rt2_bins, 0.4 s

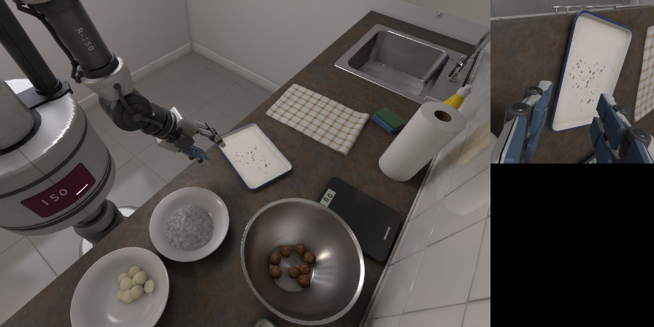R 356 318 133, 20 55 -81, 26 76 59, 50. Camera 686 27 663, -34 48 -81, 78 62 4

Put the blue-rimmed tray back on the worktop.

0 128 127 129 128 128 128 149
